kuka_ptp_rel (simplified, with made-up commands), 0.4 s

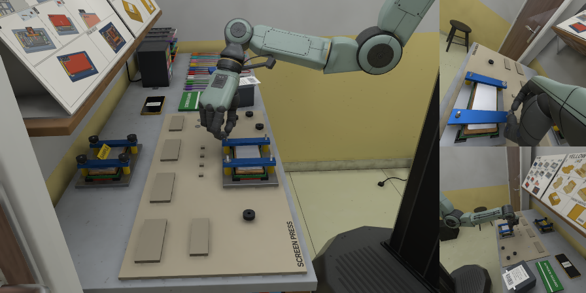R joints 31 16 86 36 -88 -69, 583 -155 70, 1 1 -100, 76 65 2, 3, tips 22 39 129, 24 69 131, 8 53 81, -13 50 72. Torso joints 731. Base. Camera 853 602 504, -28 -82 -50, -94 34 -3

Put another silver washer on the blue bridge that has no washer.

PTP_REL {A1 0.01, A2 0.03, A3 -0.80, A4 0.02, A5 0.62, A6 -0.46}
GRIP(0.0)
